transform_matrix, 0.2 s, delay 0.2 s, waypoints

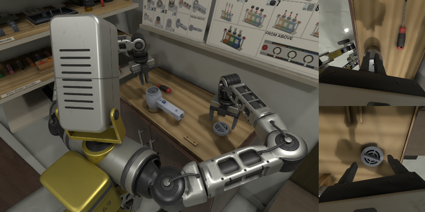R 472 -219 68, 0 0 -100, 0 -100 0, 88. L 457 185 164, 2 3 -100, 88 -48 0, 14. Base. Camera -110 -346 683, 58 47 -67, 56 -82 -9
right matrix: 1.000 0.001 -0.003 0.472 0.001 -1.000 -0.002 -0.219 -0.003 0.002 -1.000 0.068; gripper: 0.088
left matrix: 0.481 0.877 0.018 0.457 0.876 -0.481 0.033 0.185 0.038 0.000 -0.999 0.164; gripper: 0.014
base: 0.000 0.000 0.000

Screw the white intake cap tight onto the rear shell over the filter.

right matrix: 1.000 0.001 -0.003 0.472 0.001 -1.000 -0.002 -0.218 -0.003 0.002 -1.000 0.068
left matrix: 0.651 0.759 0.004 0.475 0.759 -0.651 0.004 0.283 0.006 0.000 -1.000 0.164
